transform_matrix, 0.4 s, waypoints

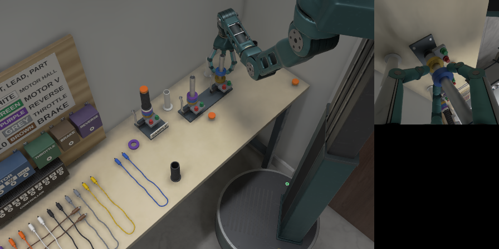R 353 -309 126, -3 46 -89, -7 89 46, 44, tips 0 -25 150, 28 16 152, -29 17 152. Base. Camera 210 829 1338, 15 -55 -82, -97 -24 -1
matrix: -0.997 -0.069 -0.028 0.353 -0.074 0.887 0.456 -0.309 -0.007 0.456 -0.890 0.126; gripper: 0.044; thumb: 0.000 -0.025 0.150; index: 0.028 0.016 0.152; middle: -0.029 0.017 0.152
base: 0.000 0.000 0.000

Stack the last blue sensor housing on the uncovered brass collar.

matrix: -0.997 -0.068 -0.026 0.353 -0.072 0.890 0.451 -0.309 -0.008 0.451 -0.892 0.096; gripper: 0.029; thumb: 0.000 -0.025 0.149; index: 0.018 0.010 0.148; middle: -0.018 0.011 0.148
